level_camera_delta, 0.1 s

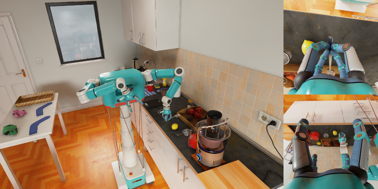R -93 652 1212, 41 90 15, 36 -31 88, 126, tips 0 -73 123, 72 0 123, 0 72 123, -72 0 123. L 191 970 1454, 2 100 2, -95 1 31, 9, tips 0 10 121, 13 0 123, 0 -12 122, -8 0 120. Base. Camera 1046, -2 43 90, 100 6 0

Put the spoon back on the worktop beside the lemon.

R500500500 L500500500500499500491t500488493i479500486m500519488r516500490
